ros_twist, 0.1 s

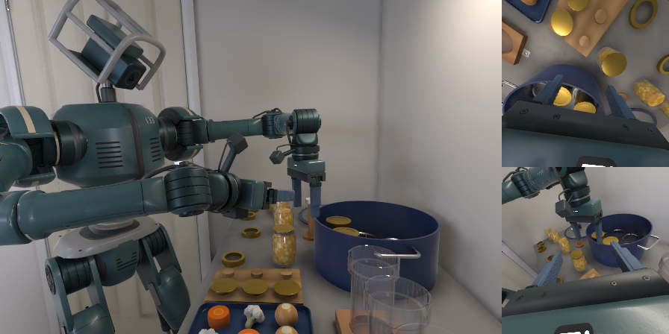R 516 61 244, -3 97 -23, 100 3 0, 90. L 514 223 169, 0 -1 -100, -83 55 -1, 80. Base. Camera 853 -400 392, -62 76 -17, 78 63 -4

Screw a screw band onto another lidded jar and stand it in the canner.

right_twist: {linear: {x: 0.000, y: 0.000, z: 0.000}, angular: {x: 0.00, y: 0.00, z: 0.00}}
right_gripper: {position: 0.090}
left_twist: {linear: {x: -0.193, y: -0.074, z: -0.053}, angular: {x: 0.06, y: 0.09, z: 1.79}}
left_gripper: {position: 0.080}
cmd_vel: {linear: {x: 0.000, y: 0.000}, angular: {z: 0.00}}
